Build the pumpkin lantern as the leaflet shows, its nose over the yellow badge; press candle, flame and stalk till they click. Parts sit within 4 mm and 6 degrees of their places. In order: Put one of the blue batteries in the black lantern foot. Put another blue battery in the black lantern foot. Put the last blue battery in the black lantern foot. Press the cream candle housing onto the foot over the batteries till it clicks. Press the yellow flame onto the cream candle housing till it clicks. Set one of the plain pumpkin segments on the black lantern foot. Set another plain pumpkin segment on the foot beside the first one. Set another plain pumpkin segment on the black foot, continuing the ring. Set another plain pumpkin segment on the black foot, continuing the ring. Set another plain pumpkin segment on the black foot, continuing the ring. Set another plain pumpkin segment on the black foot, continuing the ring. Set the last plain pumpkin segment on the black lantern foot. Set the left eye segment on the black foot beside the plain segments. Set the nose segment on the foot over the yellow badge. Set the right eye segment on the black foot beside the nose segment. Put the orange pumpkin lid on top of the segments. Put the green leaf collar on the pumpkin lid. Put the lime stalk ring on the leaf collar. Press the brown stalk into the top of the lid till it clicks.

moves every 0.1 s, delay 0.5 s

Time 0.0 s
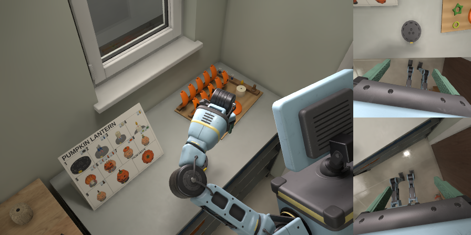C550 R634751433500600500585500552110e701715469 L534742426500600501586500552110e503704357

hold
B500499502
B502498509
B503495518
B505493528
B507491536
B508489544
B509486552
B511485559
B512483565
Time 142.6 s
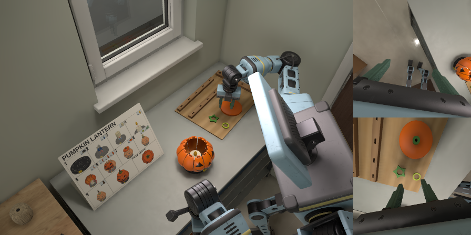C550 R557784507499600498599501485046e628736532 L511742337499600500494500600110e557705278

R503521506e499501500
R501514502e498501501
R500507500
hold
hold
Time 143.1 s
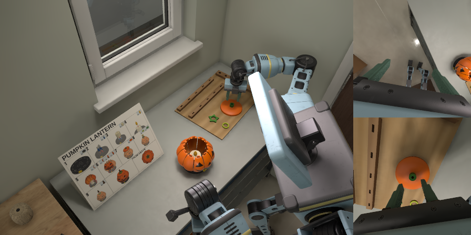C550 R568797529498600498599502485046e646736526 L511742337499600500494500600110e557704278

hold
R500506499
R500513499
R500514499
R500511500
R500506500
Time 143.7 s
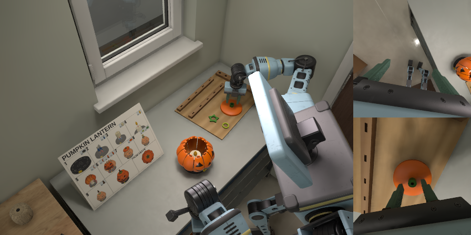C550 R568802529498600499599502485046e646737526 L511742337499600500494500600110e557704278

hold
hold
R500500500500500500460
R500500500500500500460
R500500500500500500460
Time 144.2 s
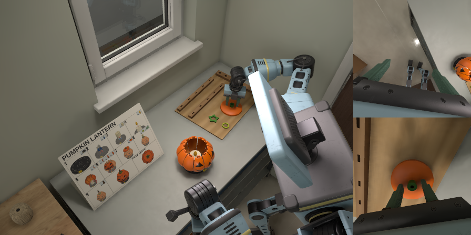C550 R568808529498600499599502485046e645737526 L511742337499600500494500600110e557704278

hold
R500499500
R500492500
R499484498e501500499
R493473490e497501501
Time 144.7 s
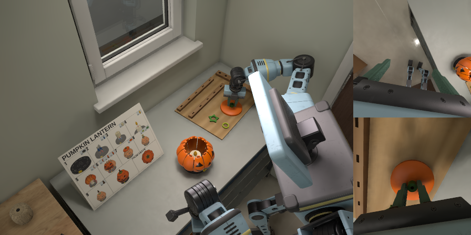C550 R568808529498600499599502485024e645737527 L511742337499600500494500600110e557704278

R486465481e491501504
R477463468500499500500e477499509
R470466457e465502514
R465469451500499500500e452503516
R464474449500498500500
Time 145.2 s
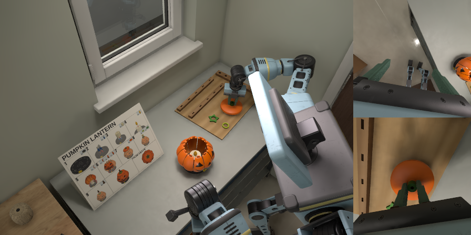C550 R568803528498600499599502485023e645736526 L511742337499600500494500600110e557704278

R464477447
R464477447499499500500
R465477446499499500500
R466477445500498500500
R468479444500498500500
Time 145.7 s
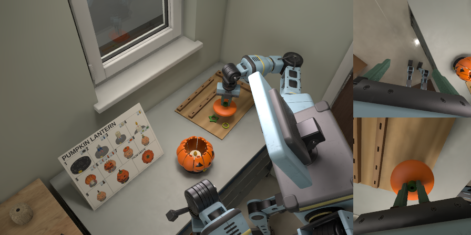C550 R554785508498600499599501487023e631737532 L511741337499600500494500600110e557704278

R469480443e428495478
R470483442499499501500e434491472
R470486443499498501500
R472492449
R476498457500499500500
